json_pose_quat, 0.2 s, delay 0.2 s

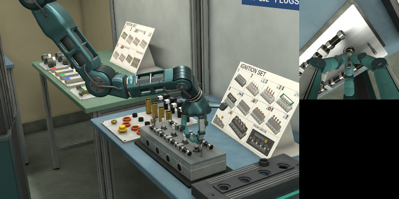R 546 -126 113, -1 0 -100, -81 -59 1, 5, tips 0 -11 152, 9 5 151, -10 6 151. Base. Camera 180 -1392 715, 16 93 -33, 98 -18 -6
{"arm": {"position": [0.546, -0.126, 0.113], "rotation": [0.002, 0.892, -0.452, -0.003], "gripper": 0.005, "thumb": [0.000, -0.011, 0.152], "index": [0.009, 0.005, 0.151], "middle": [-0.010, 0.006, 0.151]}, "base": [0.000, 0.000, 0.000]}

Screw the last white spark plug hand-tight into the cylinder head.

{"arm": {"position": [0.545, -0.125, 0.114], "rotation": [0.002, 0.680, -0.733, 0.002], "gripper": 0.000, "thumb": [0.000, -0.008, 0.150], "index": [0.006, 0.003, 0.149], "middle": [-0.007, 0.004, 0.149]}}
